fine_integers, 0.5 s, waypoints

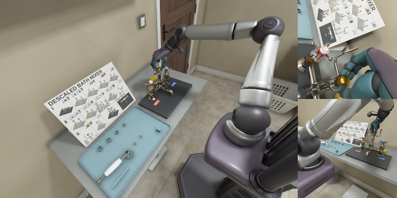R 585 -111 1027, 14 -5 -99, 64 76 6, 18, tips 15 30 124, 24 64 125, 6 63 126, -10 40 64, -21 39 57. Base. Camera 121 470 1504, 50 -50 -71, -76 -65 -9
58490,-11053,102703,10324,28059,56,1811,1539,3033,12415,2357,6362,12544,566,6327,12561,-994,4023,6378,-2099,3919,5745,0,0,0

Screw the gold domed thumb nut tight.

58506,-10801,102604,19332,22986,-848,311,1627,4611,11967,2251,5574,12352,573,5433,12263,-982,4017,5856,-2073,3927,5384,9,-20,-1
